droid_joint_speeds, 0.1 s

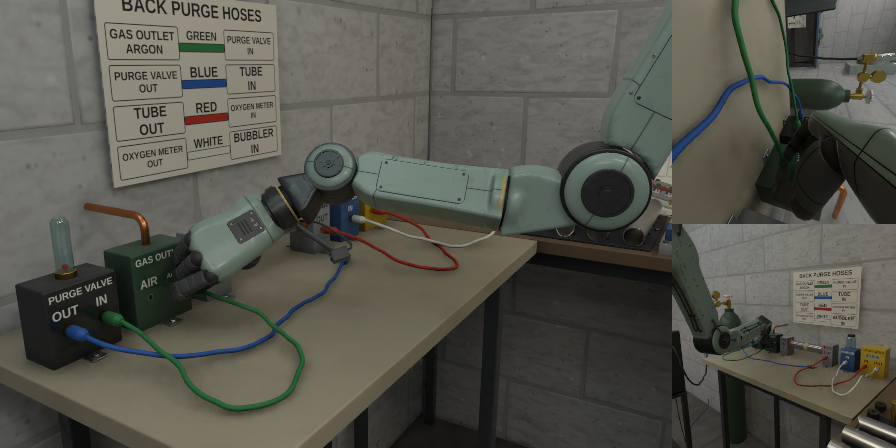R joints -28 18 79 33 -45 -102, 664 386 906, 76 14 -63, -18 98 0, 3, tips 23 40 129, 24 69 131, 8 54 76, -14 52 67. Torso joints 723. Base. Camera -36 832 1207, 66 -71 -25, -73 -68 -1

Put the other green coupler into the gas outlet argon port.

[0.03, 0.04, -0.05, 0.03, 0.00, -0.04, 1.00, 0.000, 0.000, 0.000, 0.000, 0.000, 0.000, 0.000, 0.000, 0.000, 0.000, 0.000, 0.000, 0.000, 0.000, 0.000, 0.00]
